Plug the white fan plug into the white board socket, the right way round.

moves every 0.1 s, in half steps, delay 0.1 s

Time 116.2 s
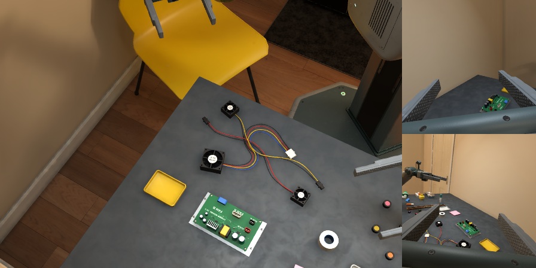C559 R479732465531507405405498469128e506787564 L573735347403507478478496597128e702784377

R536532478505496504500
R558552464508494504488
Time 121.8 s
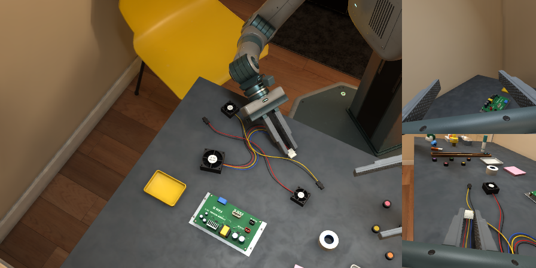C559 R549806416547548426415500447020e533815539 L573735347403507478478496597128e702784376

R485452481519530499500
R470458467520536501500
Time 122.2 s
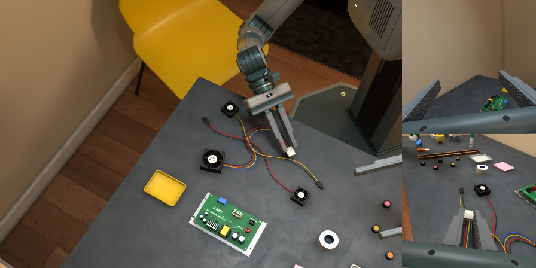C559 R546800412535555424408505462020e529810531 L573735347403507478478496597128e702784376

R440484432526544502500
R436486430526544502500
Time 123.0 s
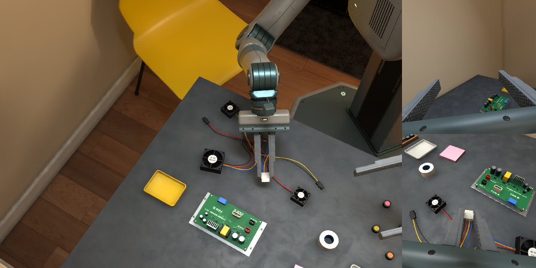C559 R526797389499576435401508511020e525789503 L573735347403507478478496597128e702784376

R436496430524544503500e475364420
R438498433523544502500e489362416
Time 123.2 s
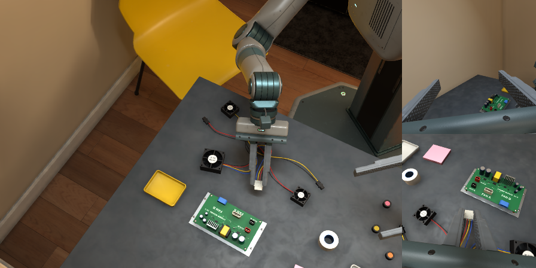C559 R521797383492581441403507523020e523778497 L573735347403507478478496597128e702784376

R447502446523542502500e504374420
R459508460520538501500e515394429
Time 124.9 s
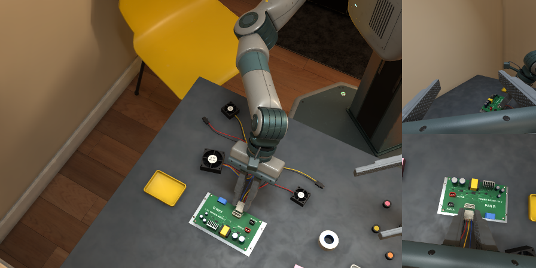C559 R511801371476588460414500551021e525755482 L573735347403507478478496597128e702784376

R493490490491500504500
R492486488487500506500
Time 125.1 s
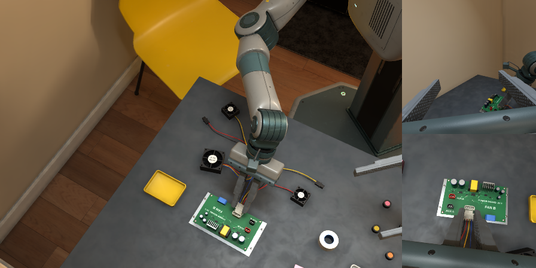C559 R511801370475588460414500551021e525755482 L573735347403507478478496597128e702784376

R490486485486500507508
R490488485485500510500
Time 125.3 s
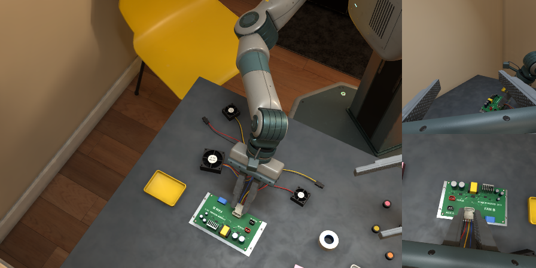C559 R510799369474586457414500551021e525755483 L573735347403507478478496597128e702784376

R492492484487500509500
R494492487488500508500
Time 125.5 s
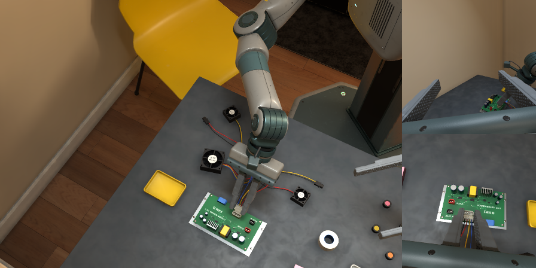C559 R509799368472584453414500551021e524756484 L573735347403507478478496597128e702784376

R494494492
R498496497495500503500
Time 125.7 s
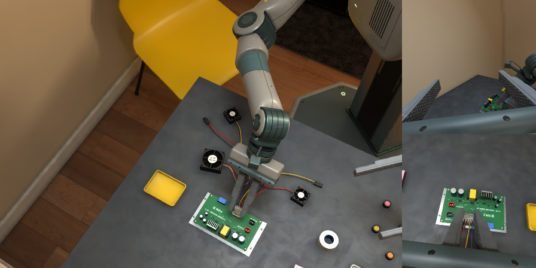C559 R509798367470582451414500551021e524757484 L573735347403507478478496597128e702784376

hold
hold
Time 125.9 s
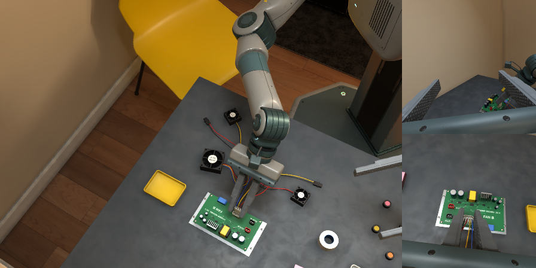C559 R508798366470581450414500551021e524757484 L573735347403507478478496597128e702784376

hold
hold
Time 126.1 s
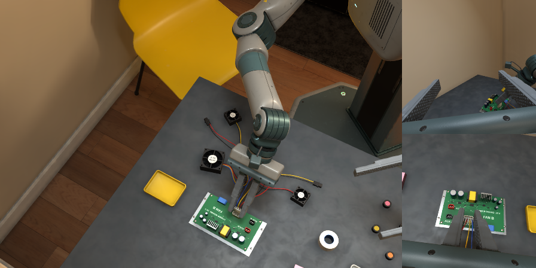C559 R508798366470581450414500551021e524757484 L573735347403507478478496597128e702784376

hold
R499492503497500499490
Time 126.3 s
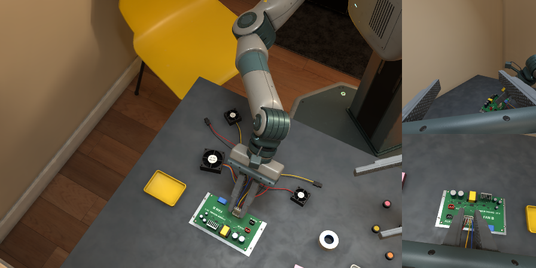C559 R508798366470581450414500551021e524757484 L573735347403507478478496597128e702784376

R499488503496500501500
R498484501494500499500
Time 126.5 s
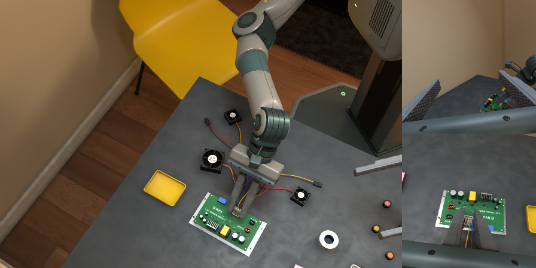C559 R508798366470581450414500551020e523757485 L573735347403507478478496597128e702784376

R496484498492500496500
R494488492493500493500
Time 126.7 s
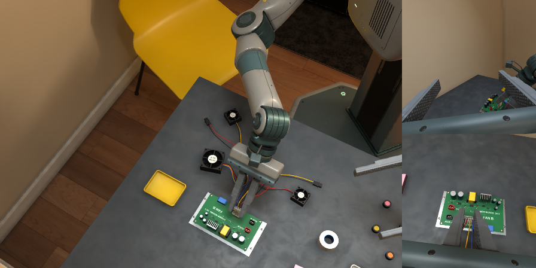C559 R508797366470580448414501551020e523757485 L573735347403507478478496597128e702784376

R493496490492500491500
R496502493
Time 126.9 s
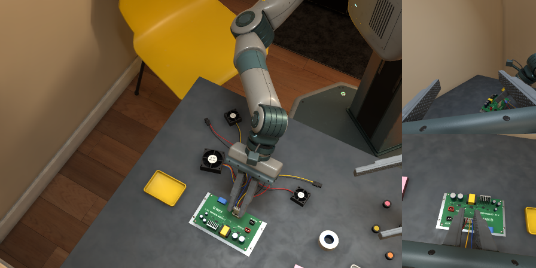C559 R508796365472580447414504551020e523757485 L573735347403507478478496597128e702784376

R497506499
R499504506
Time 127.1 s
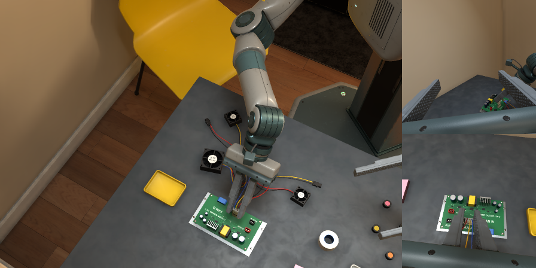C559 R507797365473579446414506551020e523758486 L573735347403507478478496597128e702784376

R500502507
R501504509
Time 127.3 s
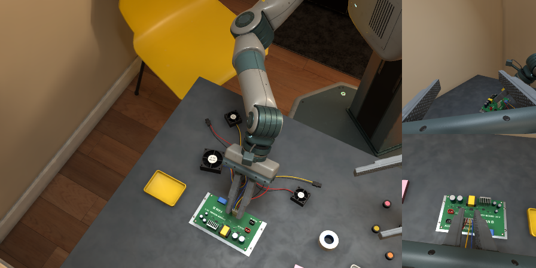C559 R507797365473579445414507551020e522758486 L573735347403507478478496597128e702784376

R499504510503500501500
R500504507506500501500
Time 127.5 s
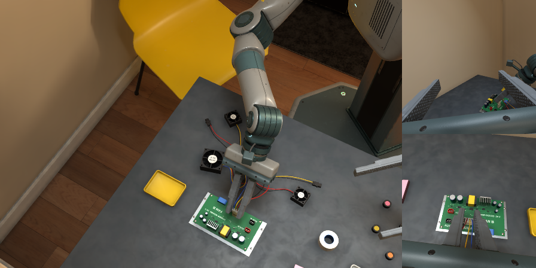C559 R507797365473579445414507551020e522759487 L573735347403507478478496597128e702784376

R500506507508500502500
R501508504512500504500
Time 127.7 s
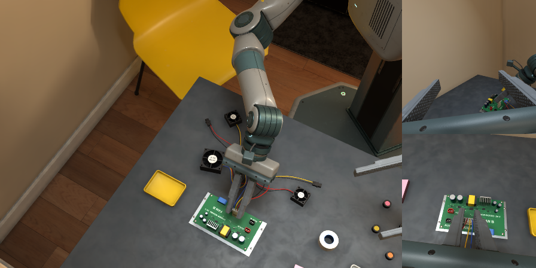C559 R507797365473579445414506551020e522758486 L573735347403507478478496597128e702784376

R502510503514500503500
R504510502512500504500
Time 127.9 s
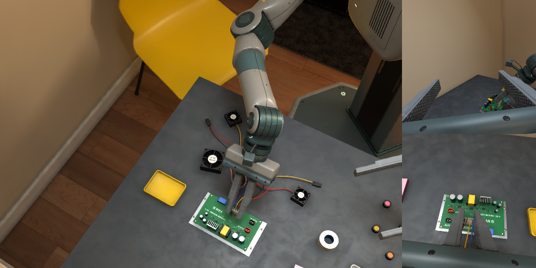C559 R507798365472580447414504551020e524757484 L573735347403507478478496597128e702784376

R504510502511500502500
hold
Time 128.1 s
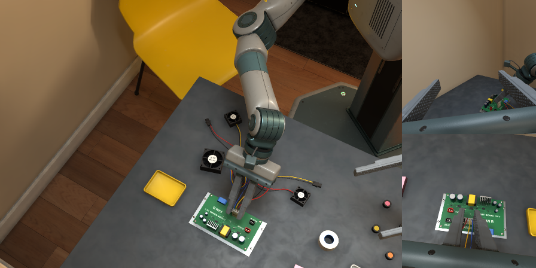C559 R507798365471581449414502551020e525756483 L573735347403507478478496597128e702784376

hold
hold
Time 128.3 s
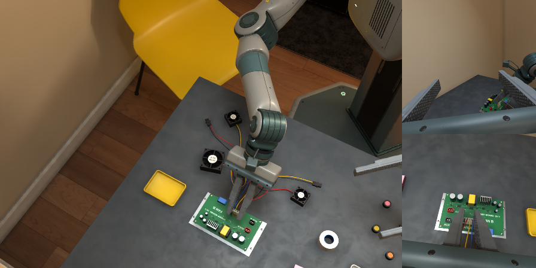C559 R507798365471582451414500551020e525755482 L573735347403507478478496597128e702784376

hold
R501510504
R501514504
R501520504
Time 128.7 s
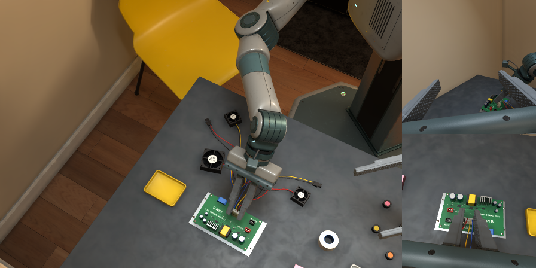C559 R507798365471582451414500551020e525755482 L573735347403507478478496597128e702784376

R502526503
R502530503
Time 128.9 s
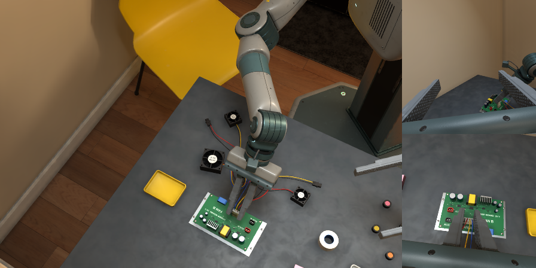C559 R507798365471582451414500551020e525755482 L574735347403507478478496597128e702784376

R502534503
R501538504
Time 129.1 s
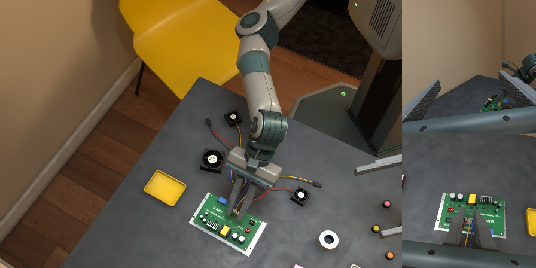C559 R507799365470582450414500551021e526756482 L574734347403507478478496597128e702784376

R501538504
R501536504
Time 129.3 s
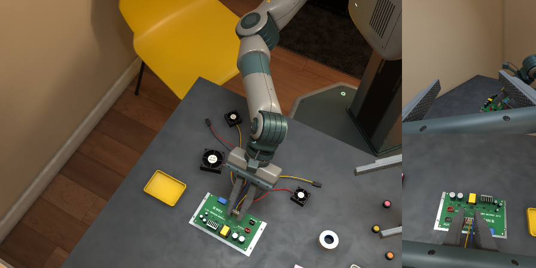C559 R507800365470582450414500551021e526756482 L574735347403507478478496597128e702784376

R502538503
R501538504
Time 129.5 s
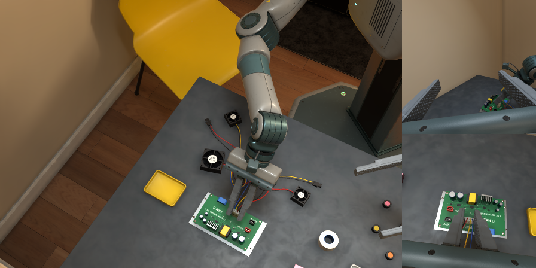C559 R507800365470581450414500551020e526757482 L574735347403507478478496597128e702784376

R502538503
R502536503
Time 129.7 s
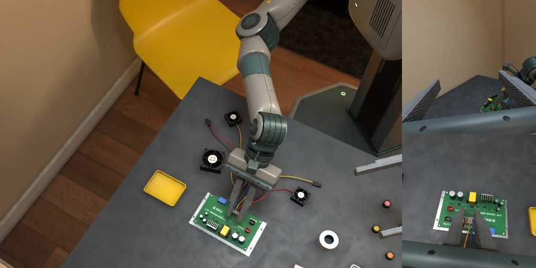C559 R507801365470581450414500551020e526757482 L574735347403507478478496597128e702784376

R502540503
hold
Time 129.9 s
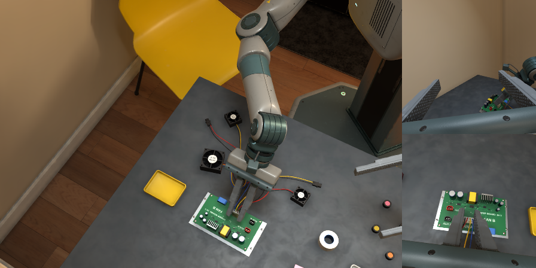C559 R507801365470581450414500551021e526757483 L574734347403507478478496597128e702784376

hold
hold
R502534503
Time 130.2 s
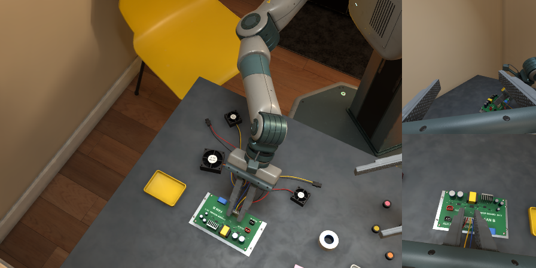C559 R507801365470581450414500551020e526757483 L574734347403507478478496597128e702784376

R502528503
R502522503
R502516503
R502510503
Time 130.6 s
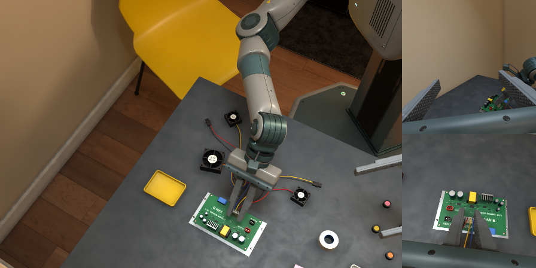C559 R507801365470581450414500551020e526757483 L574735347403507478478496597128e702784376

R502504503
R502496503
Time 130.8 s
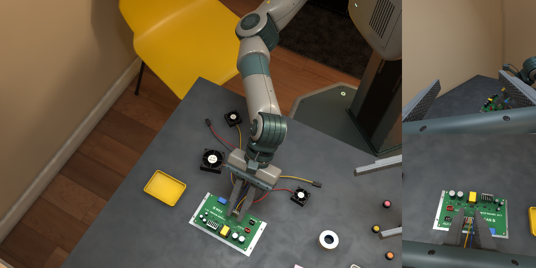C559 R507801365471582451414500551020e526757482 L573735347403507478478496597128e702784376

R502492503
R502490503
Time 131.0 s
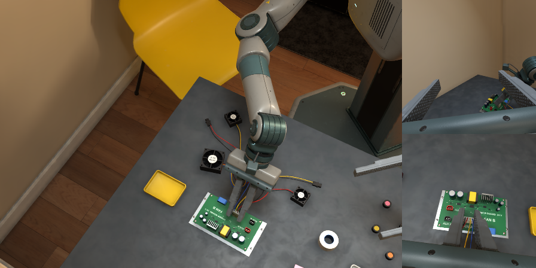C559 R507801365471582451414500551020e526756482 L573735346403507478478496597128e702784376

hold
hold
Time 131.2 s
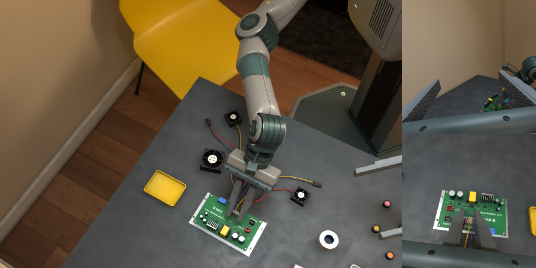C559 R507801365471583452414500551020e526756482 L573735346403507478478496597128e702784376

R502496503
hold
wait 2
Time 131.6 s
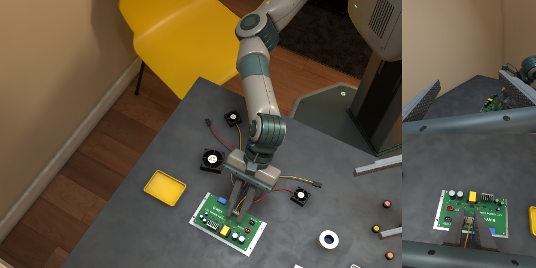C559 R507801365471583452414500551020e526756482 L573735347403507478478496597128e702784376

R502496503500500500518
R502494503
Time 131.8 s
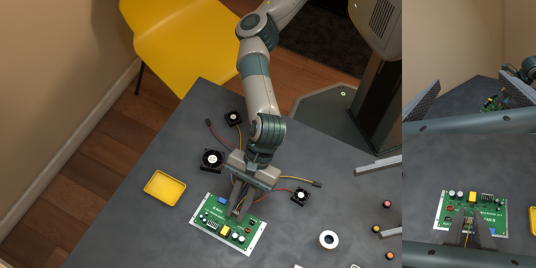C559 R507801365471583452414500551022e526756482 L573735347403507478478496597128e702784376

R502492503
hold
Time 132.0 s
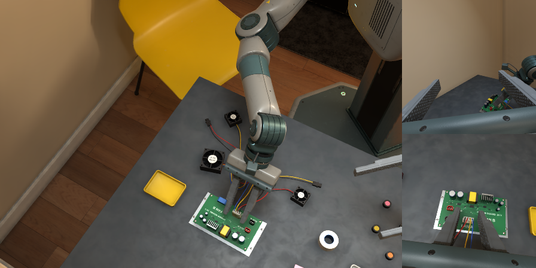C559 R507801365471583452414500551038e526756482 L573735347403507478478496597128e702784376

hold
hold
R502496503
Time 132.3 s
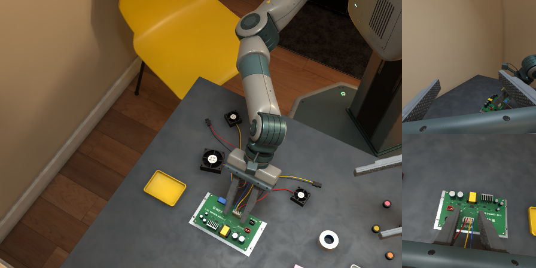C559 R507801365471583452414500551038e526756482 L573735347403507478478496597128e702784376

R502492503
R501484504
R502468506
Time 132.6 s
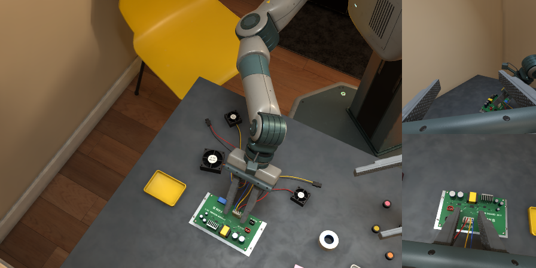C559 R508800365471583452414500551038e526755482 L573735347403507478478496597128e702784376

R503450508
R508428516
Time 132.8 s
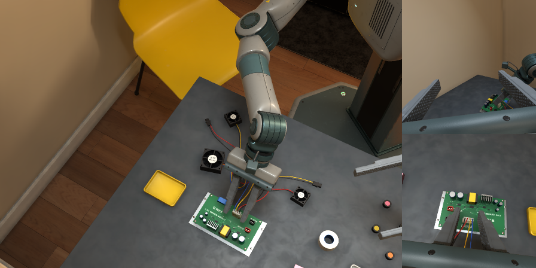C559 R508798365471583452414500551038e525754482 L573735347403507478478496597128e702784376

R515410526
R521400534
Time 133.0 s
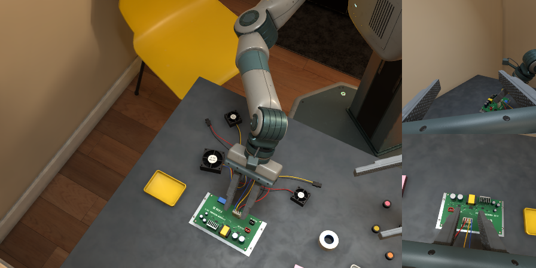C559 R508792366471583452414500551038e523751483 L573735347403507478478496597128e702784376

R523394538
R521410534
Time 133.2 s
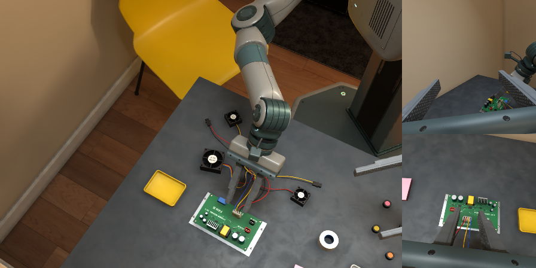C559 R510784368471583452414500551038e521747484 L573735347403507479478496598128e702784376

R516430528
R512456518
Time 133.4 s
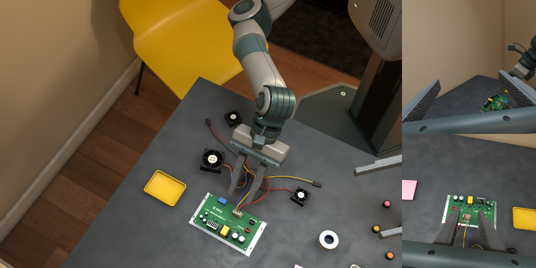C559 R511777371471583452414500551038e520744485 L573735347403507479478496598128e702784376

hold
hold
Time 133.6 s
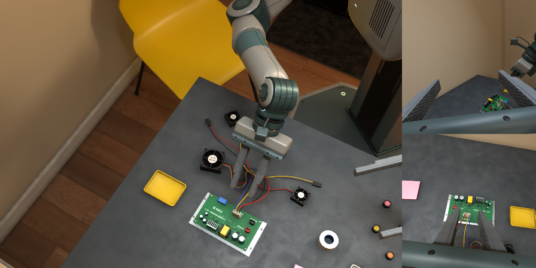C559 R512774372471583452414500551038e519743486 L573735347403507478478496597128e702784376

hold
hold
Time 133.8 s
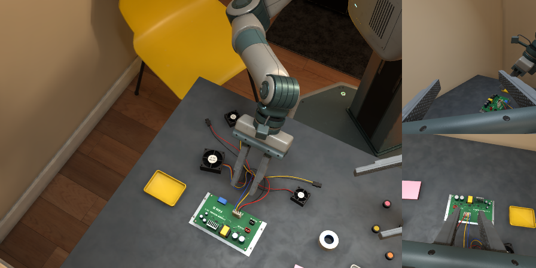C559 R512773373471583452414500551038e519743486 L573735347403507478478496597128e702784376

R506500506500496500500
R513504505498488501500
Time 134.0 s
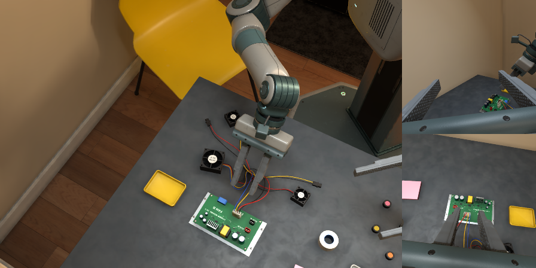C559 R512773373471583452414500551038e519743486 L573735347403507478478496597128e702784376

R526510509497476499500
R535514513497464499497
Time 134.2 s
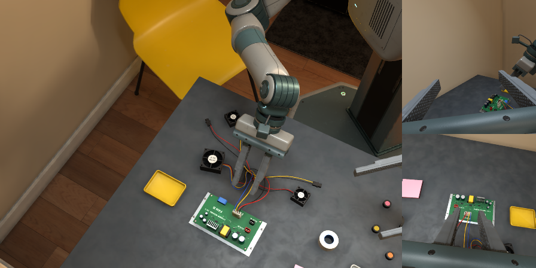C559 R514774373474583450411500546038e518744487 L573735347403507478478496597128e702784376

R544518516499456498500
R550520517499450498500
